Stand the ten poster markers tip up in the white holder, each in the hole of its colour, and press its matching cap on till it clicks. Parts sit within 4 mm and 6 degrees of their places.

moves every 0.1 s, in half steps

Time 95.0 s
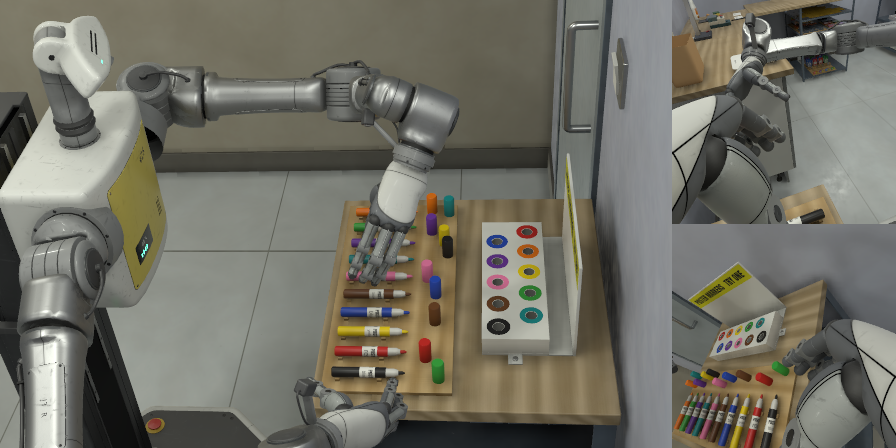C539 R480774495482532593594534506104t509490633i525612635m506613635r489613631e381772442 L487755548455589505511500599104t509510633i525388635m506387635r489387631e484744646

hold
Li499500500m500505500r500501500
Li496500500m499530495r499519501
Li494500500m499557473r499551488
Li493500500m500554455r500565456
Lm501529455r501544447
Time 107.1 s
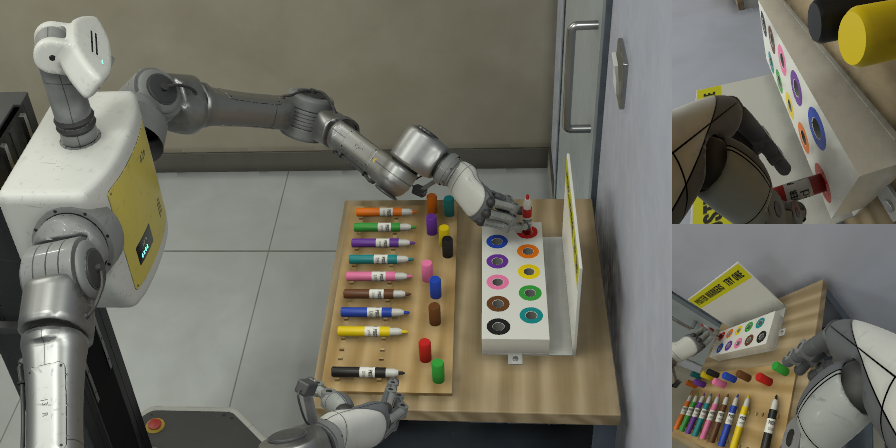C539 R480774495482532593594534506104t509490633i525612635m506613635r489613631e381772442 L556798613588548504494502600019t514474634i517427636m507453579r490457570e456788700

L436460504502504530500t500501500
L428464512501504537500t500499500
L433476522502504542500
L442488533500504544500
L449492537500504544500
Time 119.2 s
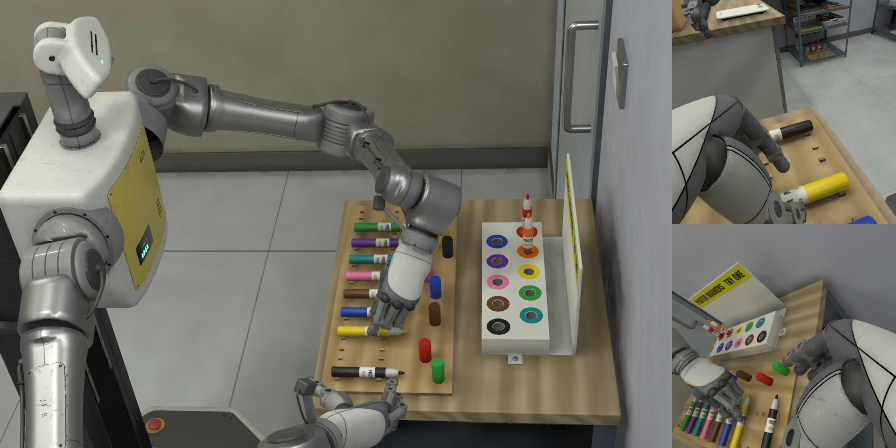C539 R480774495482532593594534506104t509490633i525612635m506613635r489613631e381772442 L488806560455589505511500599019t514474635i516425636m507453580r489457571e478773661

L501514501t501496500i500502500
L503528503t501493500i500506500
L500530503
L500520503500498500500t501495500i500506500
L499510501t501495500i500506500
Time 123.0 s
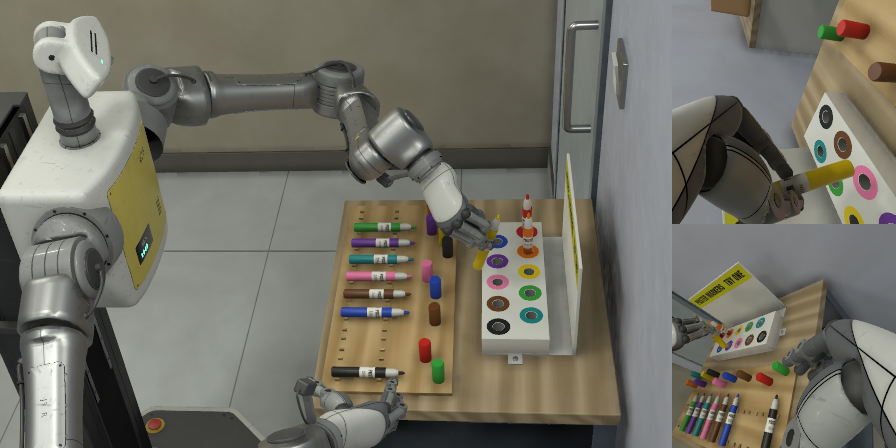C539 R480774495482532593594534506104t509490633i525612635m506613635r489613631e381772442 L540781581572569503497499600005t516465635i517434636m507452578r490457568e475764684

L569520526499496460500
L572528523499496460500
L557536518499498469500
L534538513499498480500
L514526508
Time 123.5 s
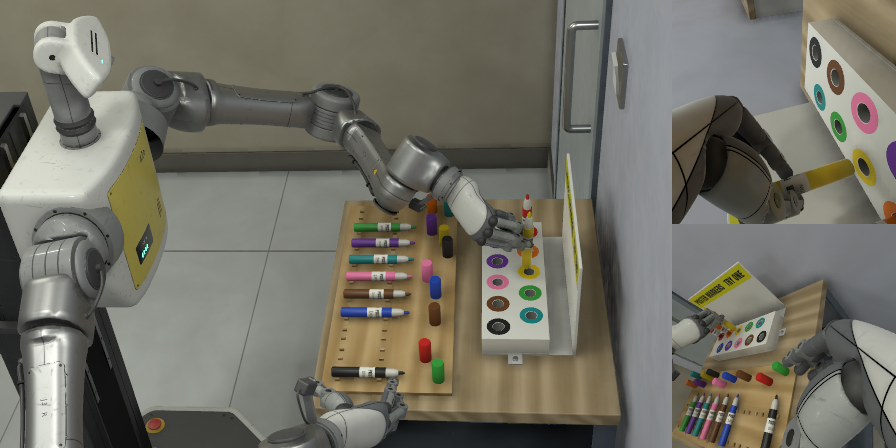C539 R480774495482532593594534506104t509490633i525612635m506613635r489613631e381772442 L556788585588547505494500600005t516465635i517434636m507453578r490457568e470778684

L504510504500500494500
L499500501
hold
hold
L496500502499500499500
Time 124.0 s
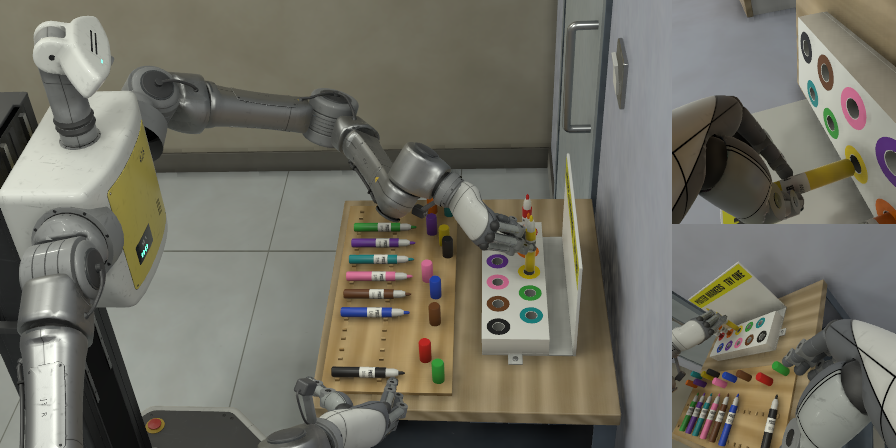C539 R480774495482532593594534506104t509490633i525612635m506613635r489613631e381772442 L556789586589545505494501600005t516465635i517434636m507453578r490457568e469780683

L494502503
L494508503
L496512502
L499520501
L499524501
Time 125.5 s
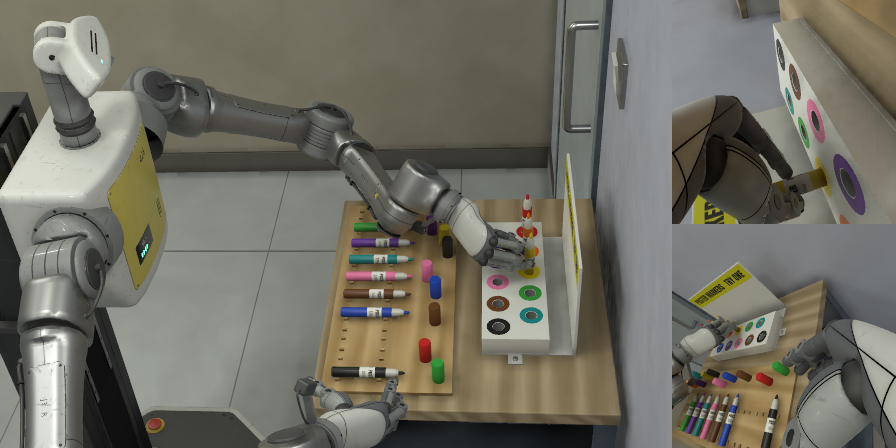C539 R480774495482532593594534506104t509490633i525612635m506613635r489613631e381772442 L556799586589545504494502600007t516466635i517433636m507452579r490457568e466787682

Lt499503500i499496500
L499500501t499506500i499494500r500500501
L496496502501500501500t499507500i500493500m500501501r500500502
L477484501500500508500r500500502
L455470502501502520500
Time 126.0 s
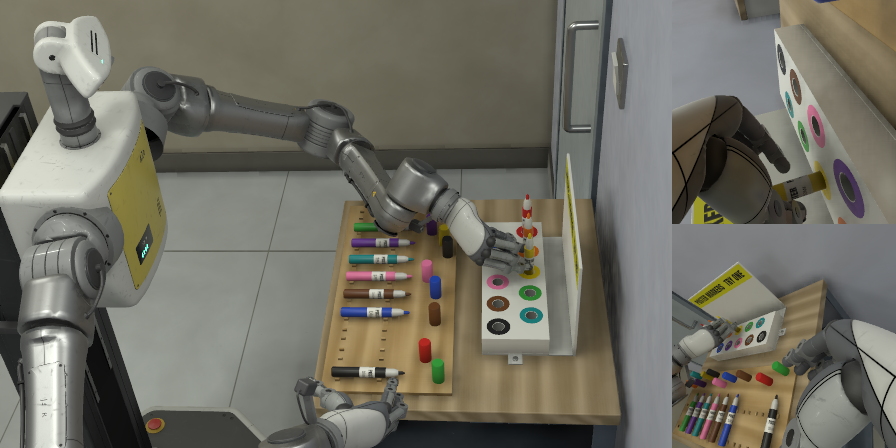C539 R480774495482532593594534506104t509490633i525612635m506613635r489613631e381772442 L554799586588546504494502600018t515474635i517426636m507453580r490457570e466786683

L438460508500504530500r500500501
L431462518500504538500
L435474535502504542500m499500501
L445486547503504544500
L451492553502504542500
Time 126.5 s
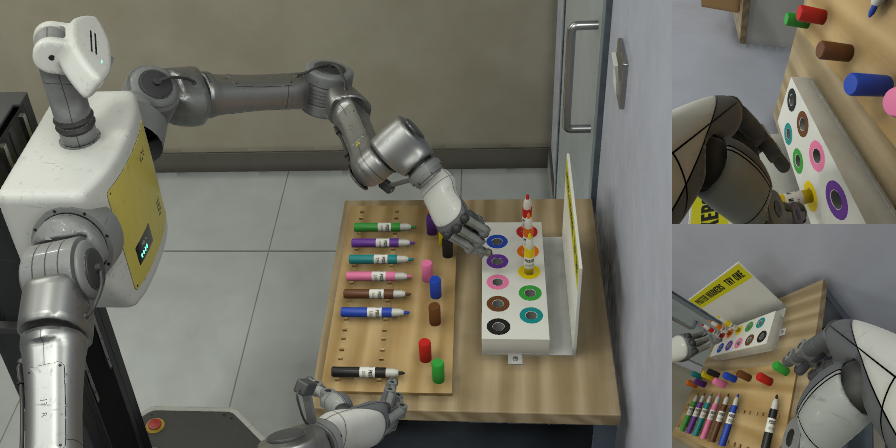C539 R480774495482532593594534506104t509490633i525612635m506613635r489613631e381772442 L538793591570571502497499600019t514474635i517425636m507453580r490457571e469769694

L452494554502504542500
L454494555502504542500
L455496554503504544500
L457496553502504545500t500499500
L455496551500504544500
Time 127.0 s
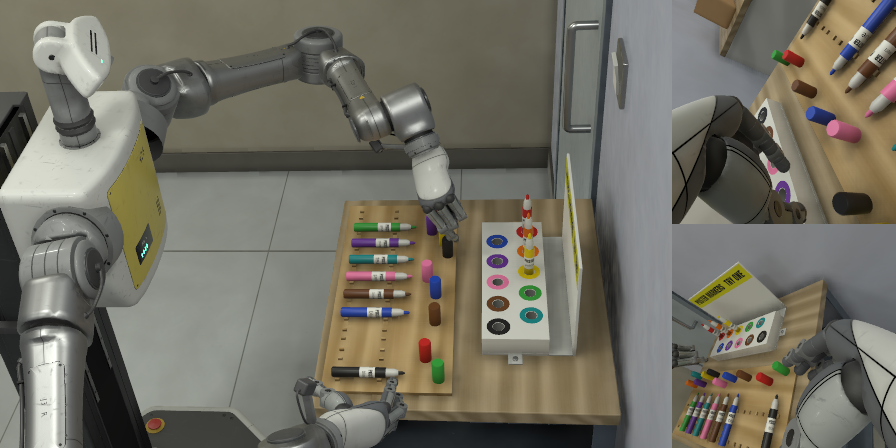C539 R480774495482532593594534506104t509490633i525612635m506613635r489613631e381772442 L526793604541591502501498600019t514474635i517425636m506453581r490457571e466755705

L457496553502504542500
L457496553502504542500
L457498553502504542500
L457498550502504542500
L455498551502504542500
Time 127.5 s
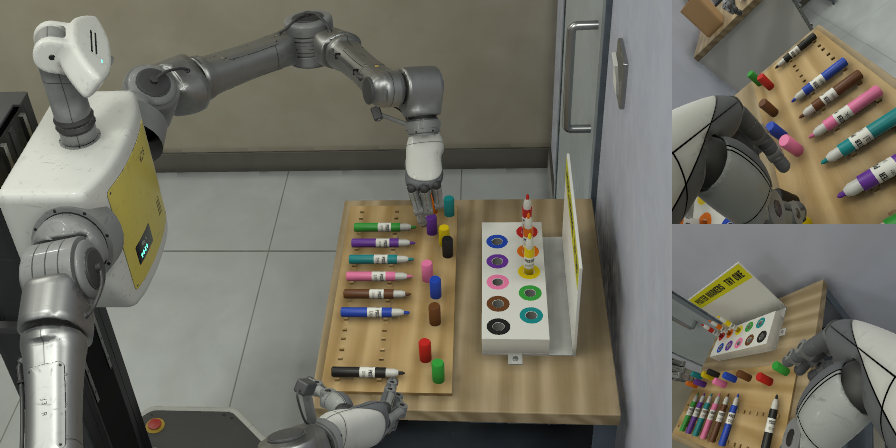C539 R480774495482532593594534506104t509490633i525612635m506613635r489613631e381772442 L512794618503600502506498600018t515474635i517425636m506453581r490457571e462749711

L455498551500504544500
L455500554502504545500
L455506554503504544500e496500504
L458524545503504541500e496506504
L463546534503502538500
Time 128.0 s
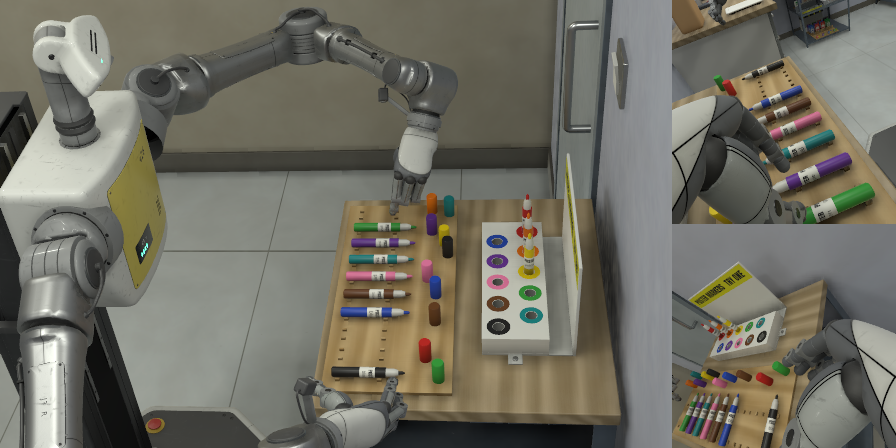C539 R480774495482532593594534506104t509490633i525612635m506613635r489613631e381772442 L501795629470595503510499600018t515474635i517425636m506453581r490457571e459748714

L474558519501502531500
L483554509501502523500
L489536503
hold
L497500500500500500500
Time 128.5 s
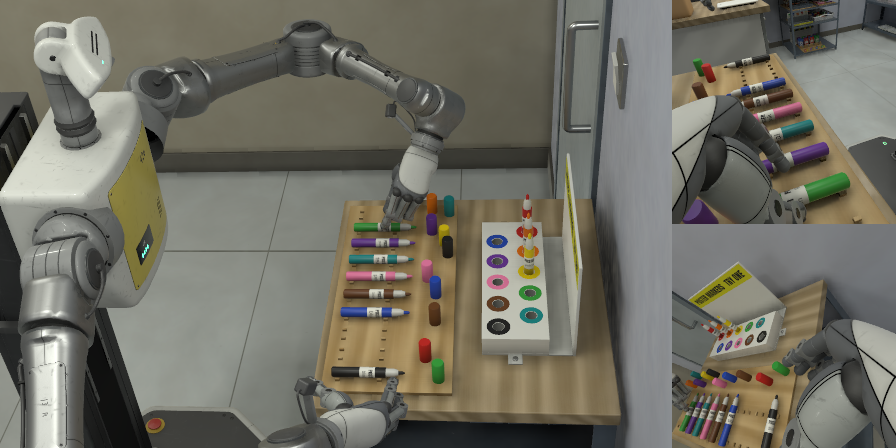C539 R480774495482532593594534506104t509490633i525612635m506613635r489613631e381772442 L496806632455589505511500599018t515474635i517425636m506453581r490457571e460755713

L499498501
hold
hold
hold
L500514503t501495500i500505500
L500528503t501494500i500506500
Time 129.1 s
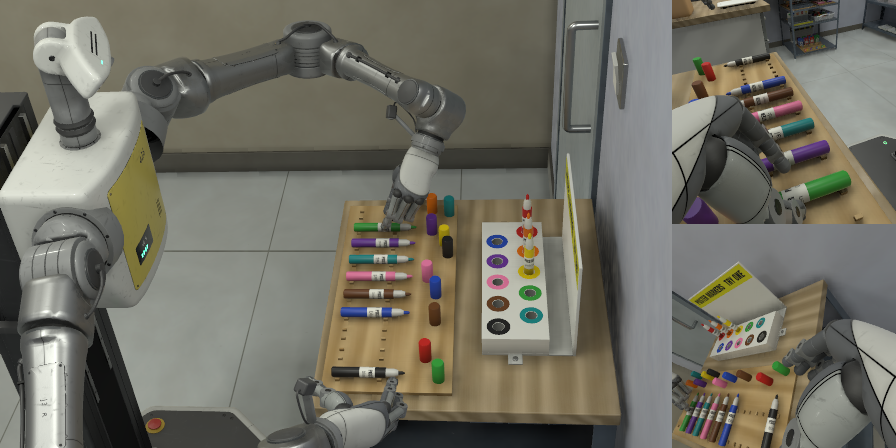C539 R480774495482532593594534506104t509490633i525612635m506613635r489613631e381772442 L496807632455589505511500599017t515472635i517426636m506453581r490457571e460755712

L500530503t501494500i500507500
L500520503t501495500i500507500
L499510501t501495500i500507500
Lt501495500i501507500
Lt500499500i500504499
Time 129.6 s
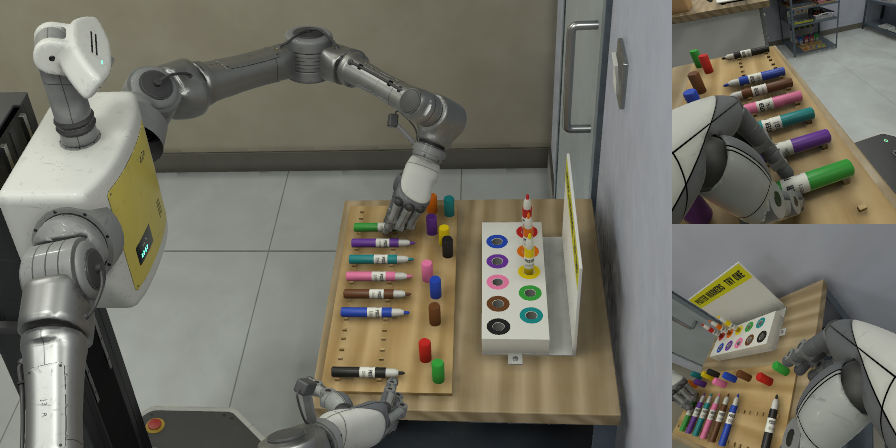C539 R480774495482532593594534506104t509490633i525612635m506613635r489613631e381772442 L496812632455589505511500599005t516465635i517434637m506453581r490457571e460758712

Lt500497499i500505498m500500499r500500499
Lm500500498r500500498
Lm500500497
hold
hold
L497492503500500497500
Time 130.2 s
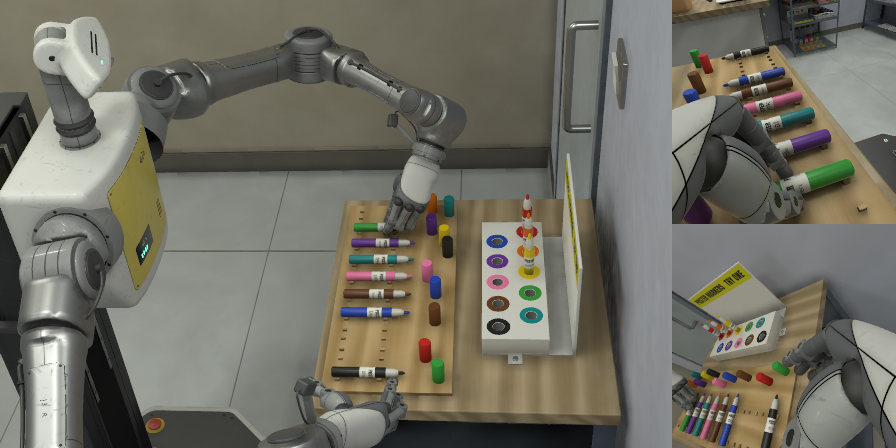C539 R480774495482532593594534506104t509490633i525612635m506613635r489613631e381772442 L496812632455589505511500599005t516465635i517435636m506453578r490457569e460758712

L497482503501500496500
L497468503500500492500
L497456500500500489500
L500446497499498483500
L505440488499498477500e496462510
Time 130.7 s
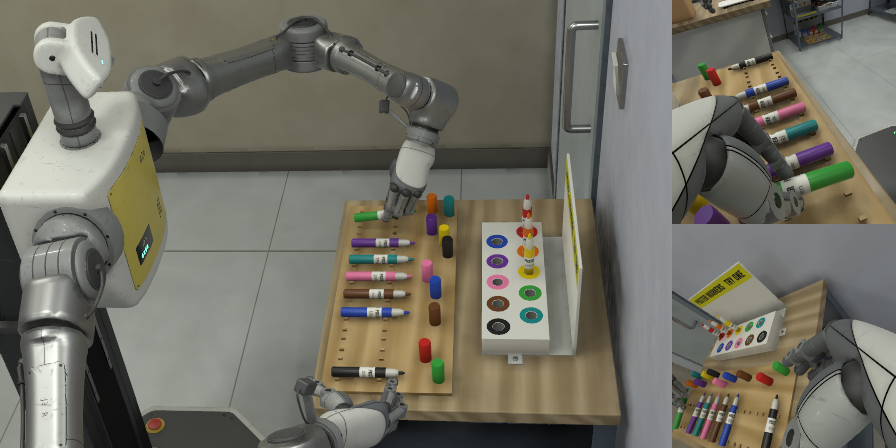C539 R480774495482532593594534506104t509490633i525612635m506613635r489613631e381772442 L497802632465593505510499600005t516465635i517435636m506453578r490457569e458753715

L516442474499498472500
L530450459499496466500
L536460452499496463500
L539462449497496462500
L538462448497496459500
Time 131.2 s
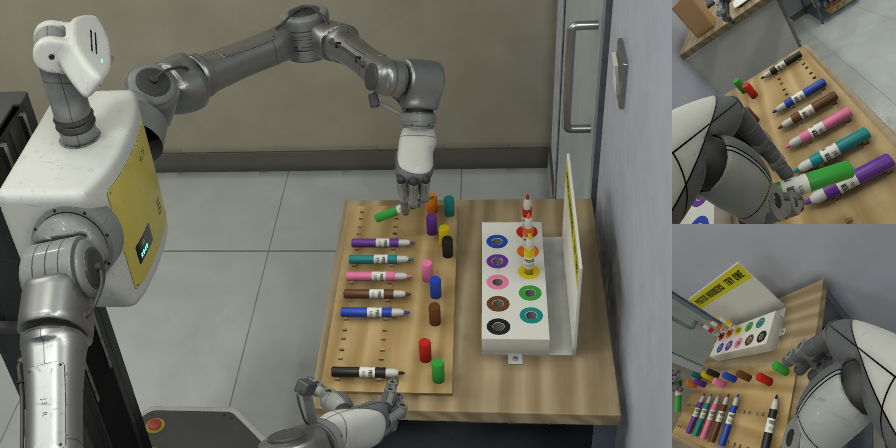C539 R480774495482532593594534506104t509490633i525612635m506613635r489613631e381772442 L507791620494600503506497600005t516465635i517435636m506453578r490457569e461746713

L538462448497496459500
L538464448497498459500
L539466446497498459500
L542474446499496460500
L543480445499496460500
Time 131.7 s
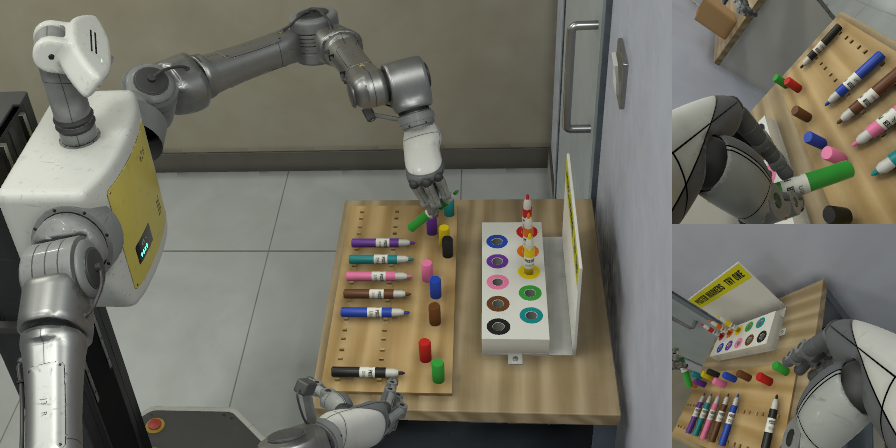C539 R480774495482532593594534506104t509490633i525612635m506613635r489613631e381772442 L519783606528596503503496600005t516465635i517435636m506453578r490457569e466745707

L545488443497496459500
L545494440498496458500
L546502439498496458500
L547504440497496459500
L547506440497498459500
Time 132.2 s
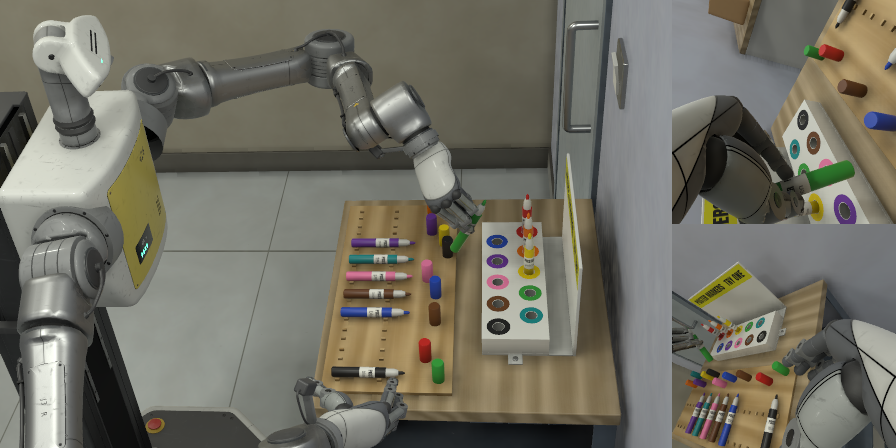C539 R480774495482532593594534506104t509490633i525612635m506613635r489613631e381772442 L533781590559581503498498600005t516465635i517435636m506453578r490457569e472752696

L547506440498498458500
L550508440498496458500
L555514444498496458500
L560522450498496458500
L565528457499496460500
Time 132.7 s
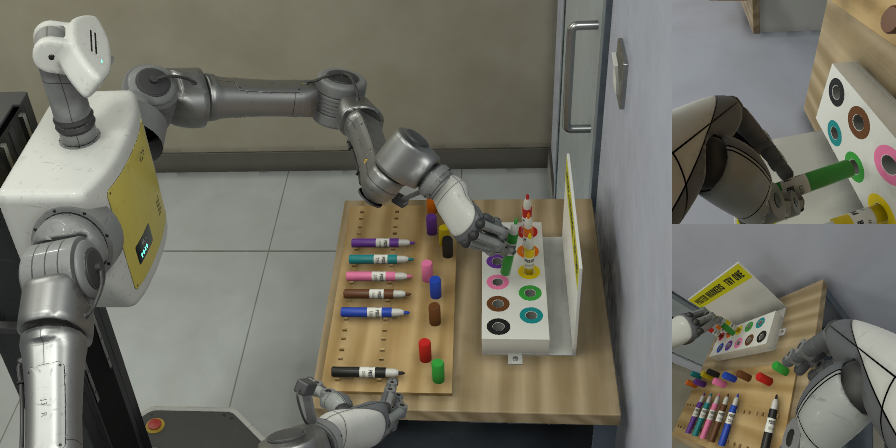C539 R480774495482532593594534506104t509490633i525612635m506613635r489613631e381772442 L548783576583556504495500600005t516465635i517435636m506453578r490457569e475767680

L551536468499498469500
L530540482499500480500
L513528495500500489500
L504512501
hold
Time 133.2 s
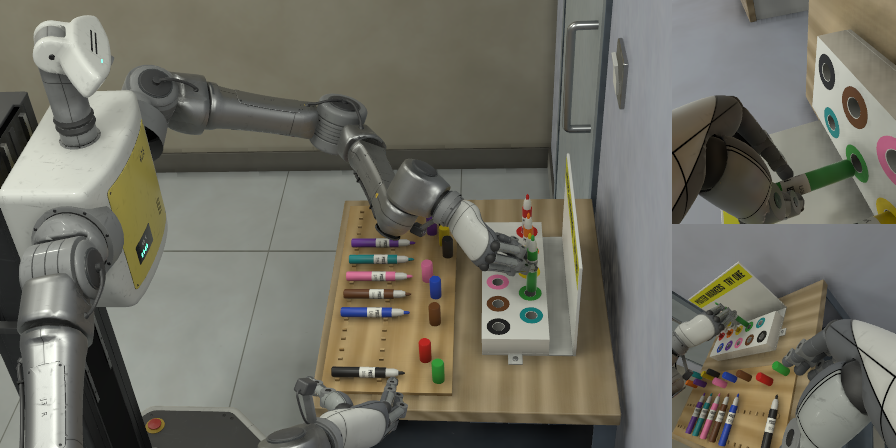C539 R480774495482532593594534506104t509490633i525612635m506613635r489613631e381772442 L555789572589545505494501600005t516465635i517435636m506453578r490457569e474777673

hold
hold
hold
L496502502
L492506500501500499500
L494510500
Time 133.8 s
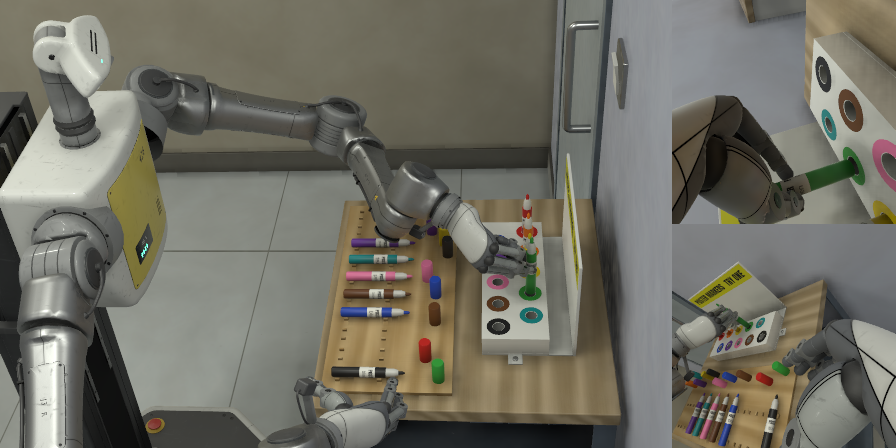C539 R480774495482532593594534506104t509490633i525612635m506613635r489613631e381772442 L554790572589545505494500600005t516465635i517435636m506453578r490457569e473778673

L496512502
L499518501
L497524503
L497516503
L497506503
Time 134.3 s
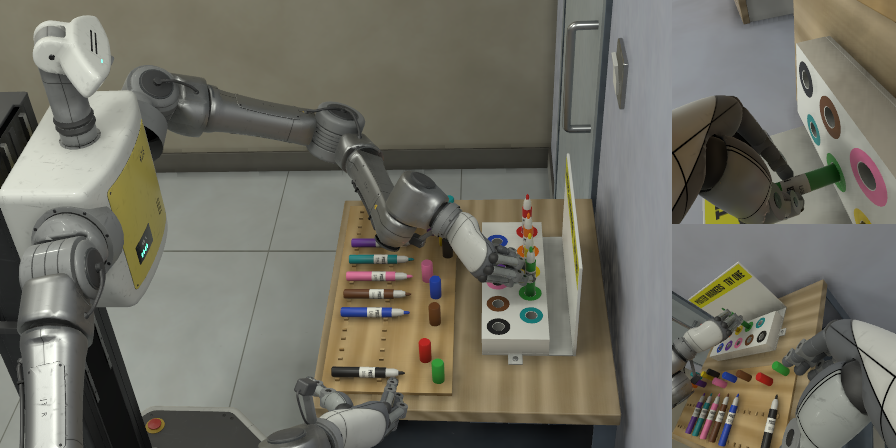C539 R480774495482532593594534506104t509490633i525612635m506613635r489613631e381772442 L554795572589545505494500600005t516465635i517435636m506453578r490457569e472782672

hold
hold
L499506501t500497499i500502499r500500499
L499516501t500499500i500501500r500500499
L499520501t500501500i500499500r500500501
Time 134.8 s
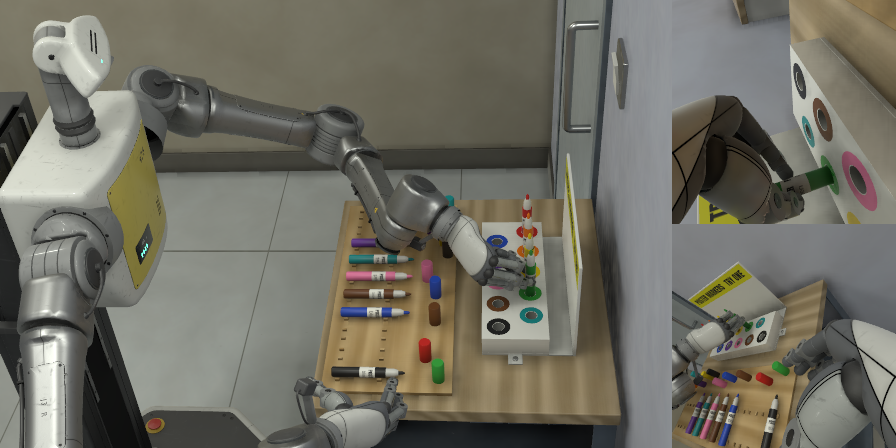C539 R480774495482532593594534506104t509490633i525612635m506613635r489613631e381772442 L554797572589545505494500600006t516466635i517435636m506453578r490457568e471783672

L499514501r500500501
L499508501t500501500i500499500
Lt500501500i500498500
Lt499503500i499496500
L494496503500500503500t499505500i499493500m500500501
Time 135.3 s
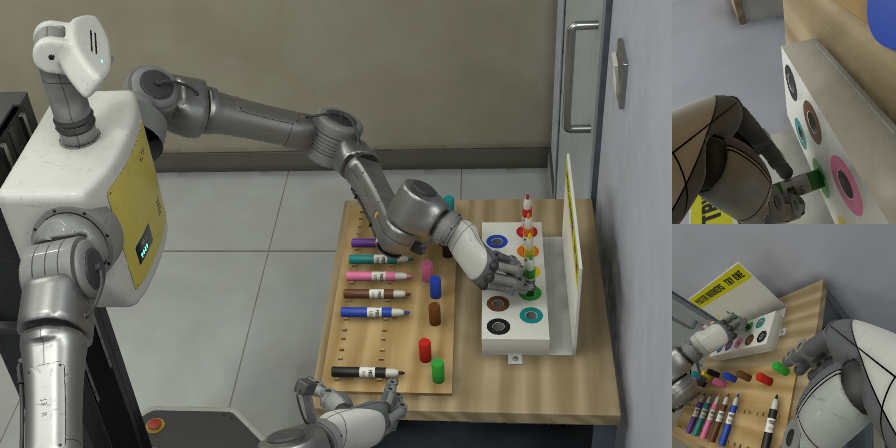C539 R480774495482532593594534506104t509490633i525612635m506613635r489613631e381772442 L554799571589545505494500600010t515469635i517432636m506453578r490457569e471785672

L477484501499500510500t499507500i499491500r500500501e512474508
L456470500501502520500t500504499m500500502
L438462505500502530500r500500501
L430462514500504538500i500499500r500500501
L433474528502504542500
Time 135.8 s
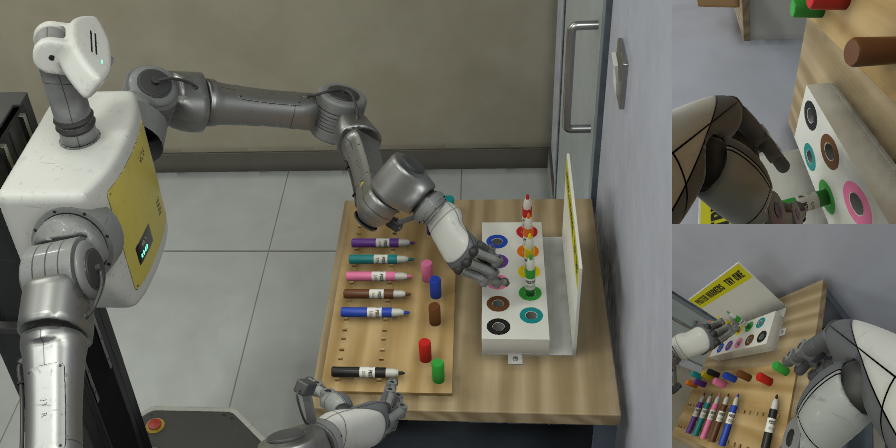C539 R480774495482532593594534506104t509490633i525612635m506613635r489613631e381772442 L541793573577563503497499600019t515474634i516425636m507453580r490457571e474774677

L443486537502504542500
L451494544502502542500
L453494544502502542500
L452492543502504542500
L453494541502504542500
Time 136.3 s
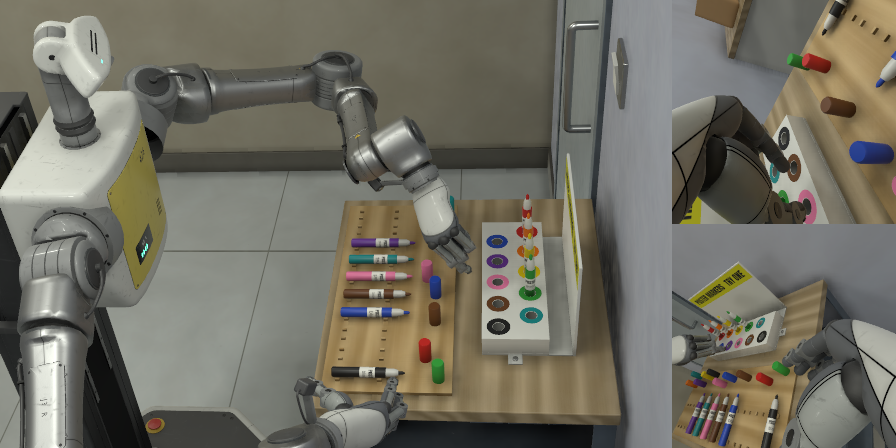C539 R480774495482532593594534506104t509490633i525612635m506613635r489613631e381772442 L527793583551586502500497600019t515474634i516425636m507453580r490457571e474760687

L455494543500504544500
L455496543502504545500
L453496541502504542500
L455496540502504542500
L453498541502504542500
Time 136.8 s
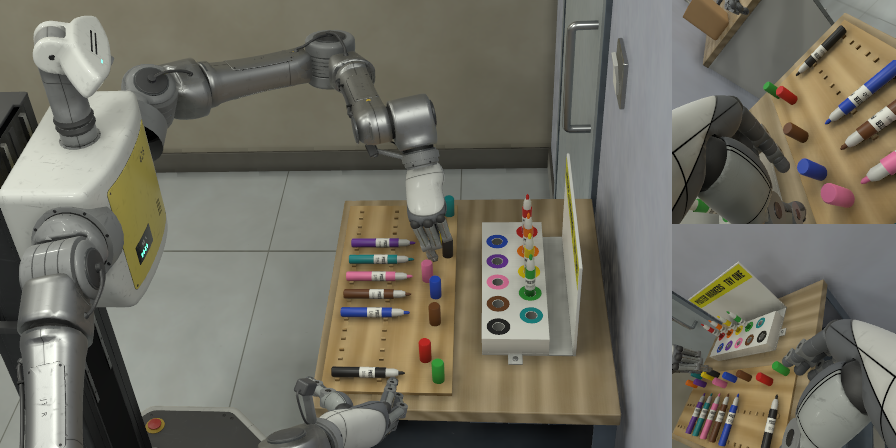C539 R480774495482532593594534506104t509490633i525612635m506613635r489613631e381772442 L515793593517599502505497600019t515474634i516425636m507453580r490457571e472752695

L456498541502504542500
L455500543502504542500
L455498543500504544500
L453500544500504544500
L455504543502502542500
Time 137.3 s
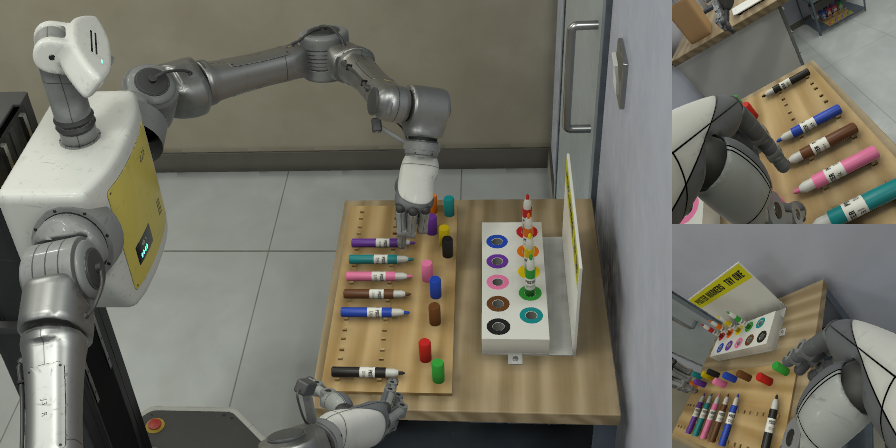C539 R480774495482532593594534506104t509490633i525612635m506613635r489613631e381772442 L503793602484599503509499600019t515474634i516425636m507453580r490457571e470751700

L457526537503502541500
L461546527501504540500
L471558517501504531500
L482554508501502523500
L492534503
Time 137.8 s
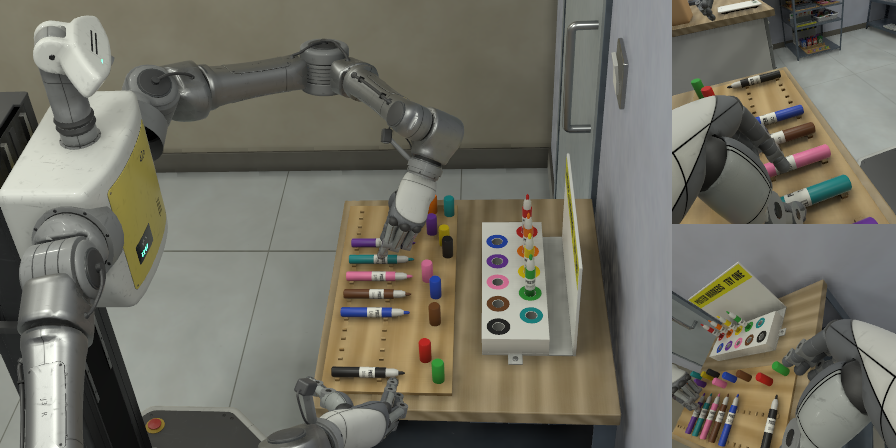C539 R480774495482532593594534506104t509490633i525612635m506613635r489613631e381772442 L493805608455589505511501599019t515474634i516425636m507453580r490457571e468759700

L496512502
L497500503
Le503496497
hold
hold
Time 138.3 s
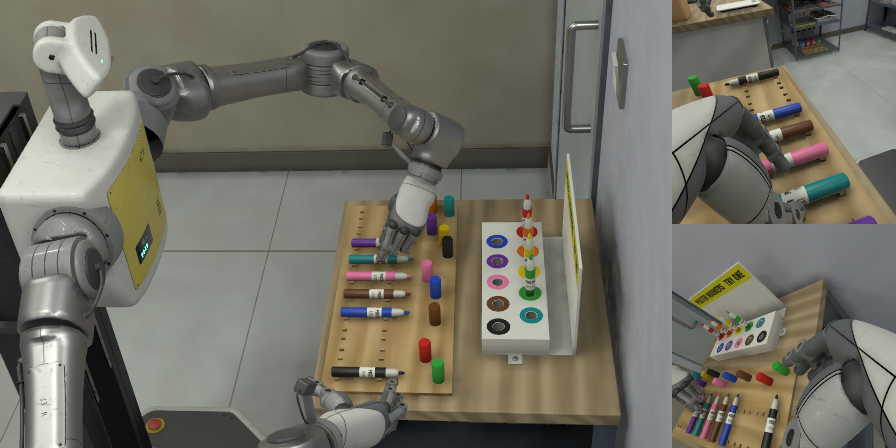C539 R480774495482532593594534506104t509490633i525612635m506613635r489613631e381772442 L493806608455589505511500599019t515474634i516425636m507453580r490457571e468760699

L500514503500500500500t500499500i500503499
L503528503t501496500i500507499
L500530503i500506500
L499522501t501496500
Lt500497500i500504500
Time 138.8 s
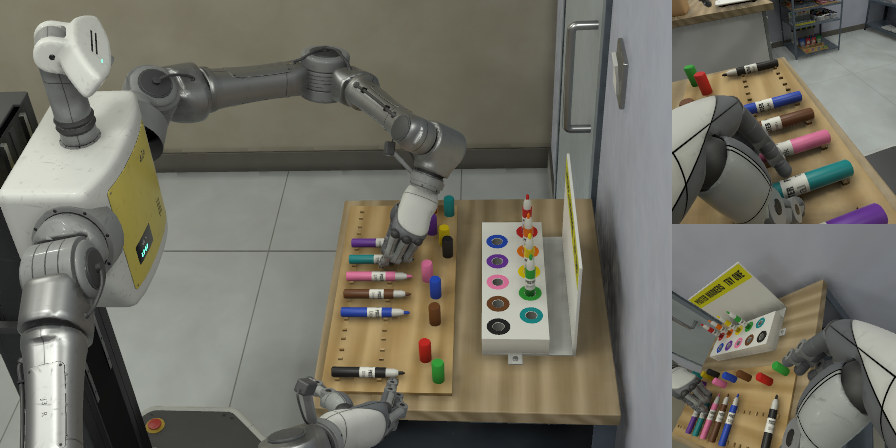C539 R480774495482532593594534506104t509490633i525612635m506613635r489613631e381772442 L494812608455589505511500599011t515469634i517431636m507453580r490457571e468763699

L499502501t500497500i500505500
Lt500497500i500505500
Lt500497500
Lt500497500i500500499
Lt500496500
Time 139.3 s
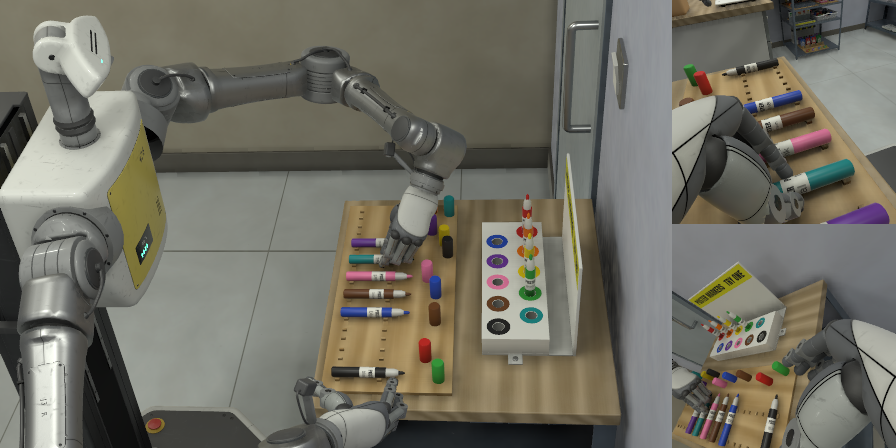C539 R480774495482532593594534506104t509490633i525612635m506613635r489613631e381772442 L494812608455589505511500599006t516466634i517434636m507453580r490457571e468763699

Lt500499500i501505499
Lm500500498r500500499
Lr500500498
Li500504499m500500498
hold
L497492503500500497500m500500499
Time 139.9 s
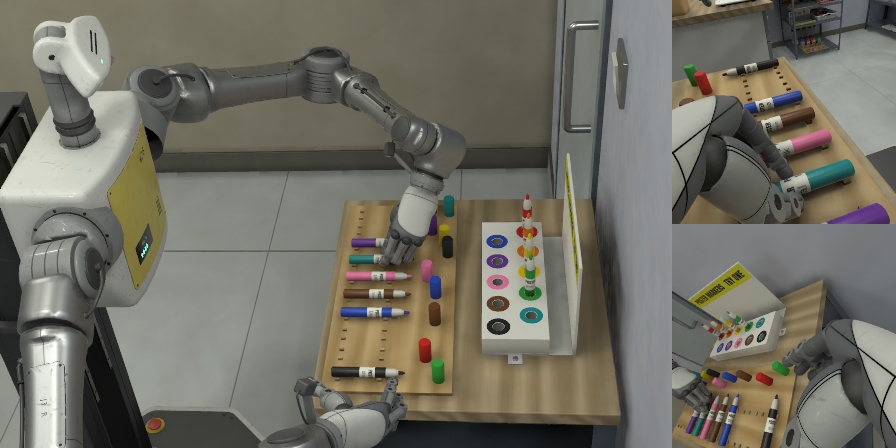C539 R480774495482532593594534506104t509490633i525612635m506613635r489613631e381772442 L494812608455589505511500599006t516466634i517435636m507453578r490457569e468763699

L497482503r500500499
L497468503500500492500
L496456502500500489500
L500444497499498483500e501460514
L505440491498498479500e503460508
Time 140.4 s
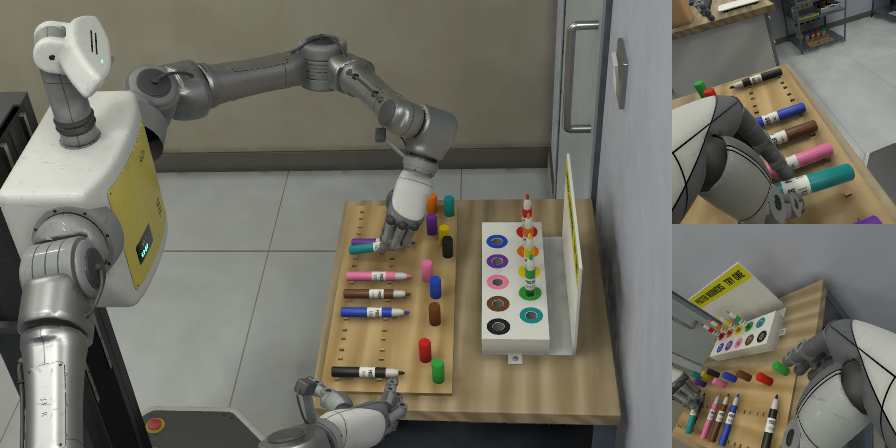C539 R480774495482532593594534506104t509490633i525612635m506613635r489613631e381772442 L494802607464593504510499599006t516467634i517436636m507453577r490457568e468757701

L519442480499498472500
L530450468499498466500
L537458460497496462500
L538462459499496460500
L540462460499496460500
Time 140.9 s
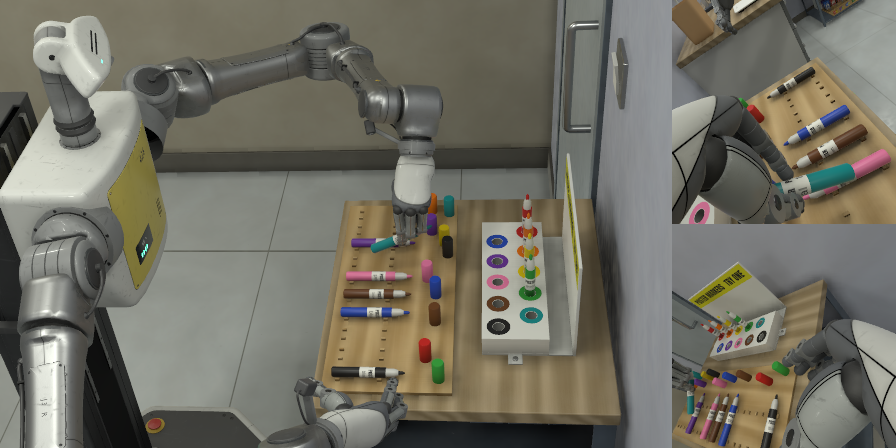C539 R480774495482532593594534506104t509490633i525612635m506613635r489613631e381772442 L503792599491600503508497600006t516467634i517436636m507453577r490457568e470750699

L541462459497496459500
L541464459497496459500
L540468458497496459500
L541474456499496460500
L544480456499496460500
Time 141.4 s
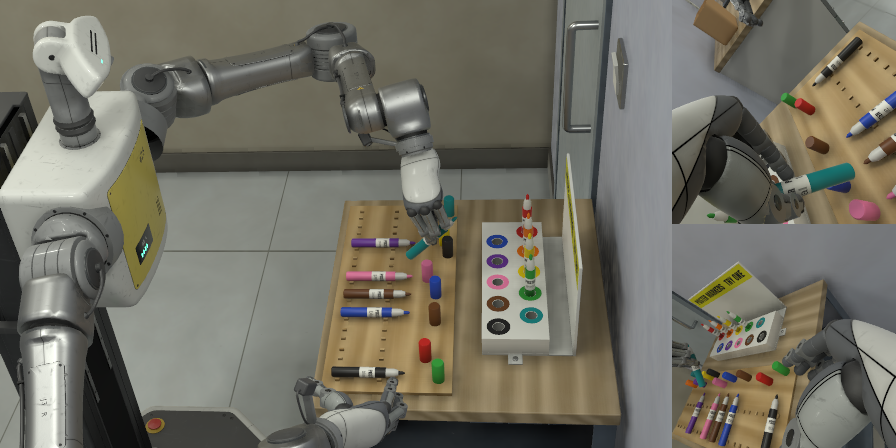C539 R480774495482532593594534506104t509490633i525612635m506613635r489613631e381772442 L517782587528596502503497600006t516467634i517436636m507453577r490457568e474747692

L545488455497496459500
L546494453498496458500
L548500452498496458500
L548504452498498458500
L548506452497498459500
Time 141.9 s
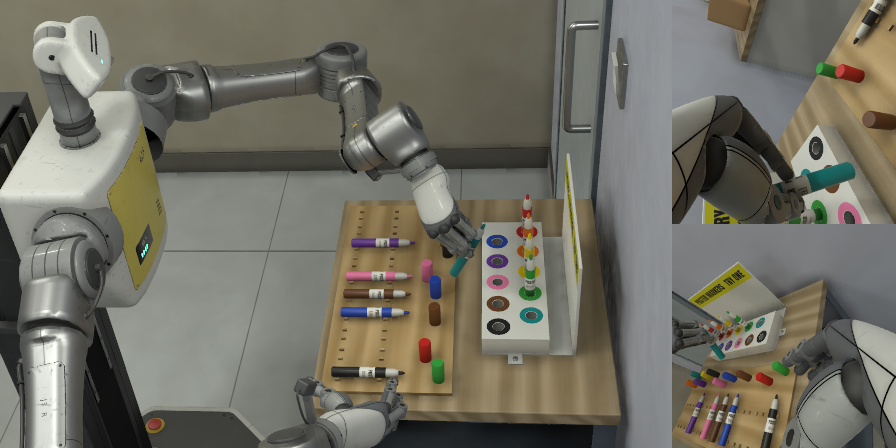C539 R480774495482532593594534506104t509490633i525612635m506613635r489613631e381772442 L531781574560580503499497600006t516467634i517436636m507453577r490457568e478752682

L549508453497496459500
L552510453497496459500
L555514453498496458500
L563522455498496458500
L565528459499496460500
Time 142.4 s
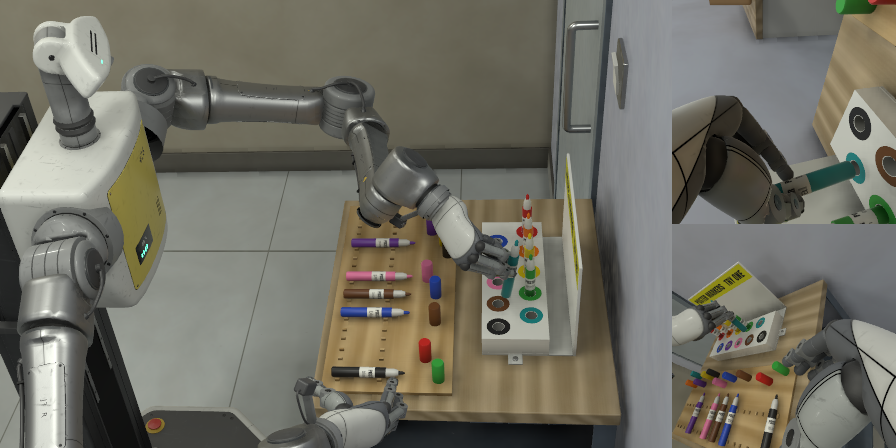C539 R480774495482532593594534506104t509490633i525612635m506613635r489613631e381772442 L547783561583556504495500600006t516467634i517436636m507453577r490457568e479765668

L551536471499498469500
L530540482501500479500
L514530494500500489500
hold
hold
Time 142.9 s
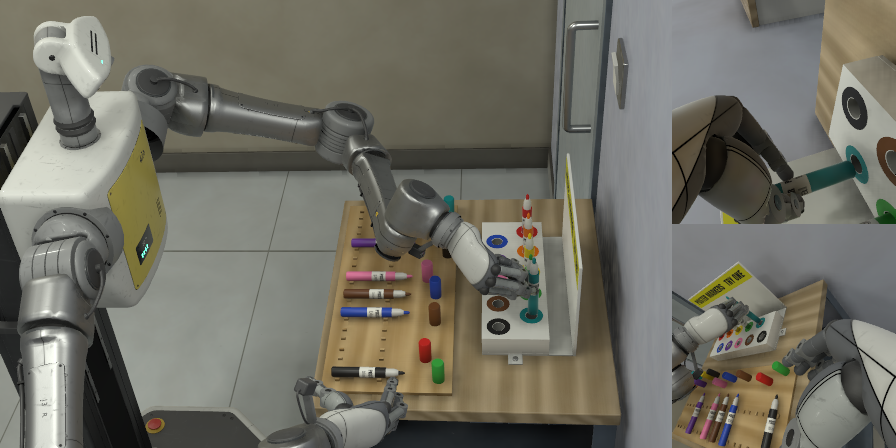C539 R480774495482532593594534506104t509490633i525612635m506613635r489613631e381772442 L553789558589545505494501600006t516467634i517436636m507453577r490457568e477775661

hold
L496502502
L494504500
L494508500
L496510502
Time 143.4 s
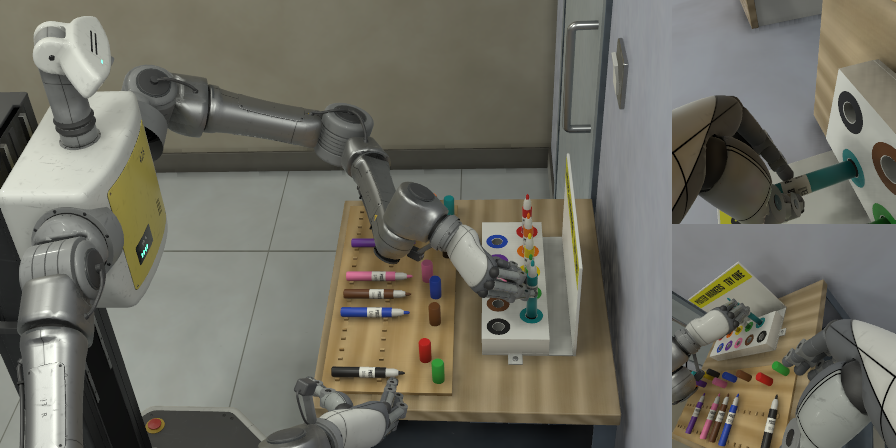C539 R480774495482532593594534506104t509490633i525612635m506613635r489613631e381772442 L553791557589545505494501600006t516467634i517436636m507453577r490457568e477776661

L497520503
L499524501
L499518501
hold
L497498503
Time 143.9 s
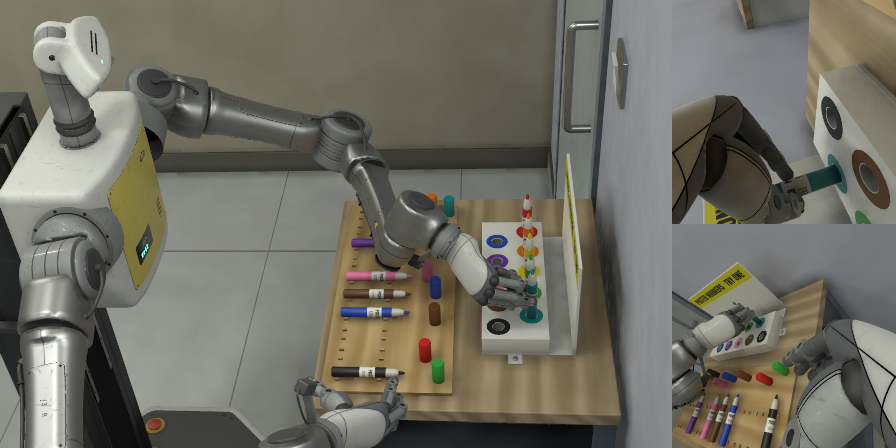C539 R480774495482532593594534506104t509490633i525612635m506613635r489613631e381772442 L553795557589545505494501600006t516467634i517436636m507453577r490457568e475779661

hold
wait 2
L499508501t500499500i500501500
L499516501501500501500t500501500i500501500
L499520501i500499500
L499516501t500501500
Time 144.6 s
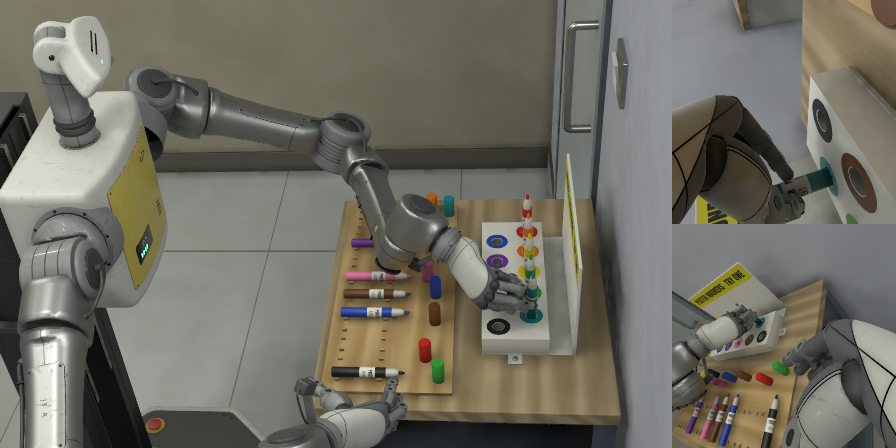C539 R480774495482532593594534506104t509490633i525612635m506613635r489613631e381772442 L553798557589545505494500600008t515468635i517436636m507453577r490457568e475780660

L497510503t500501500i500498500
L497502503i500497500
Lt499504500i499493500m500500501r500500502
L496496502499500501500t499507500i499491500m500500502
L477484501499500510500t499505500r500500502e510476504
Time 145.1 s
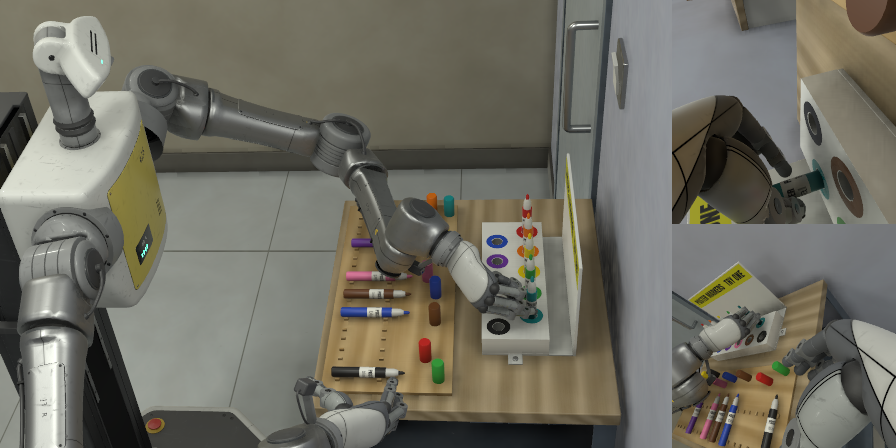C539 R480774495482532593594534506104t509490633i525612635m506613635r489613631e381772442 L553799557589546505494500600015t515472635i516429636m507453578r490457570e474781660

L456470500501502520500t500502500i500496500m500500502e517456511
L436460501500502530500r500500501e522442515
L429462505501504537500
L432474511503504541500
L441488516502504542500
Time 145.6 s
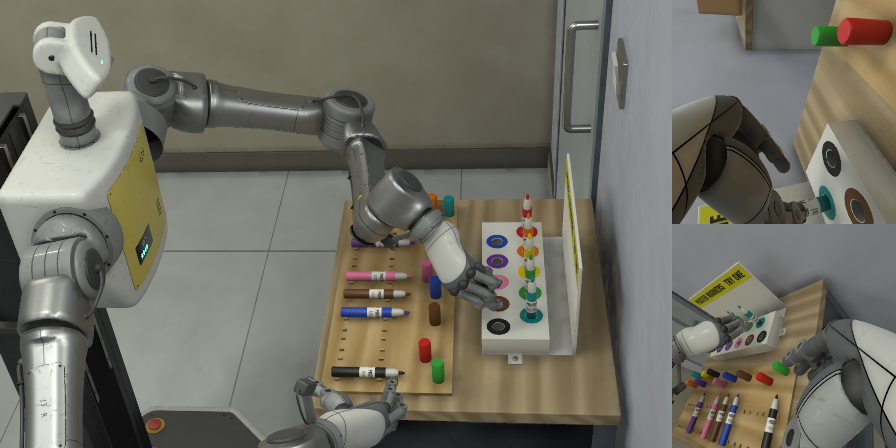C539 R480774495482532593594534506104t509490633i525612635m506613635r489613631e381772442 L538793558575566503497499600019t514474635i517425636m507453580r490457571e479768665

L446494520502504542500
L448494520502504542500
L448496520502504542500
L450496519502502542500
L451496517502502542500
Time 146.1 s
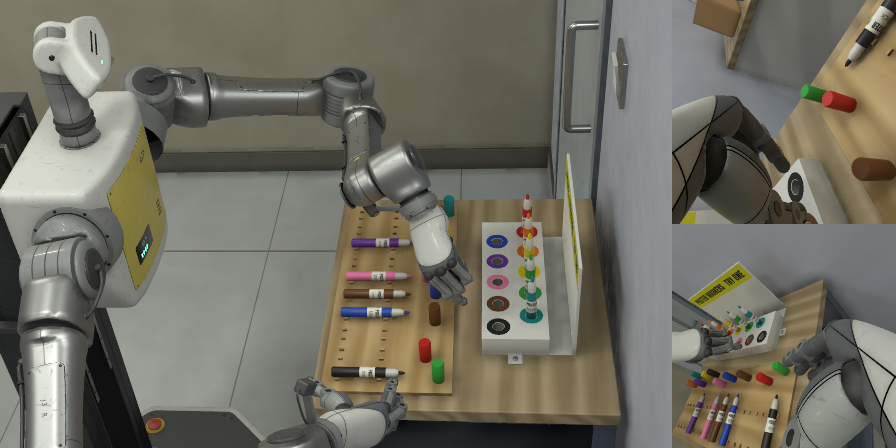C539 R480774495482532593594534506104t509490633i525612635m506613635r489613631e381772442 L524793562547588502501497600019t514474635i517425636m507453580r490457571e480759670

L451496517500504544500
L453496519500504544500
L453498519502504542500
L453498519502504542500
L453498519502504542500
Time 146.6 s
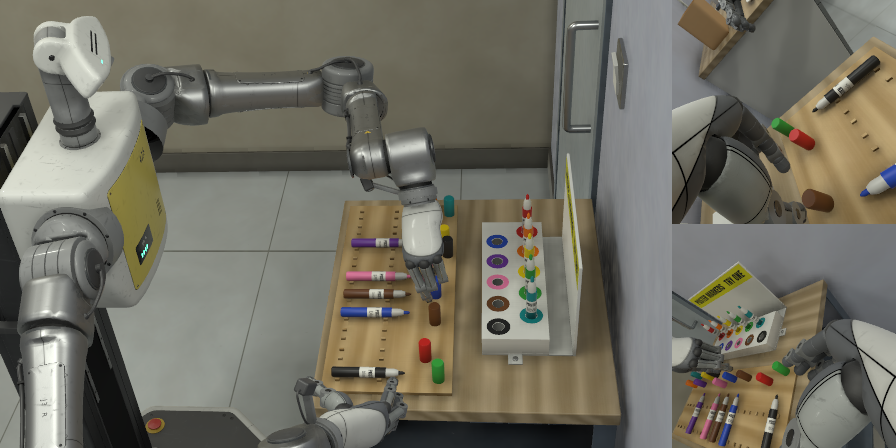C539 R480774495482532593594534506104t509490633i525612635m506613635r489613631e381772442 L510793566513599502505497600019t514474635i517425636m507452580r490457571e480755673

L451500520502504542500
L450500519502504542500
L450502519502504542500
L450506519502504542500
L455526516500502541500
